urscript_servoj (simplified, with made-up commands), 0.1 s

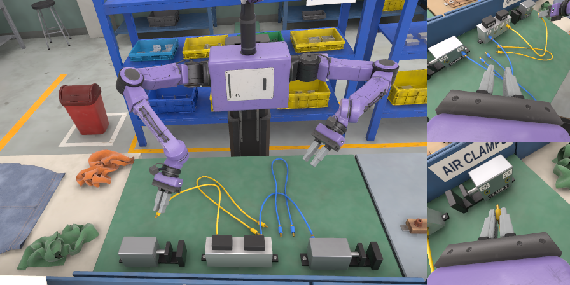R joints 121 51 36 109 25 65 87, 610 -344 94, 67 -32 -67, -42 -91 1, 12. L joints 83 80 99 124 89 49 -27, 509 188 209, 47 -63 -62, -80 -60 0, 23. Torso joints 763. Base. Camera 1293 -40 972, -76 -9 -64, -4 99 -9
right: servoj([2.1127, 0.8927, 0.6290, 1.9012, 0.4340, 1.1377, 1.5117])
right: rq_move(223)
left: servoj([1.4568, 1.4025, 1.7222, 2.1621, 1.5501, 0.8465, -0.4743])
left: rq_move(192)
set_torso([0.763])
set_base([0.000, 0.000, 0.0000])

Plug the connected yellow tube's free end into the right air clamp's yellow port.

right: servoj([2.0972, 0.9715, 0.6281, 1.8403, 0.4749, 0.8703, 1.3901])
right: rq_move(254)
left: servoj([1.4572, 1.4027, 1.7224, 2.1627, 1.5491, 0.8471, -0.4731])
set_base([0.000, 0.000, 0.0004])
